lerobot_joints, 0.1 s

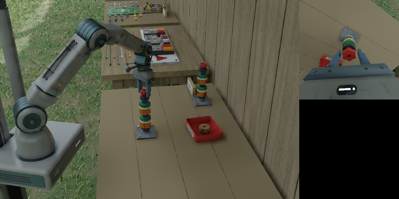R joints -37 41 29 86 -22 58 -160, 382 477 235, 0 1 -100, -78 62 0, 54. Torso joints 594. Base. Camera 787 -1048 1006, -21 86 -46, 97 23 -3
{"j1.pos": -36.7, "j2.pos": 41.0, "j3.pos": 29.4, "j4.pos": 86.1, "j5.pos": -22.0, "j6.pos": 58.3, "j7.pos": -159.9, "grip.pos": 49, "t1.pos": 594.1, "forward.pos": 0.0, "left.pos": 0.0, "turn_left.pos": 0.0}

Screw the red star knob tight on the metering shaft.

{"j1.pos": -36.5, "j2.pos": 40.9, "j3.pos": 29.5, "j4.pos": 86.3, "j5.pos": -21.9, "j6.pos": 58.0, "j7.pos": -159.9, "grip.pos": 49, "t1.pos": 594.1, "forward.pos": 0.0, "left.pos": 0.0, "turn_left.pos": 0.0}
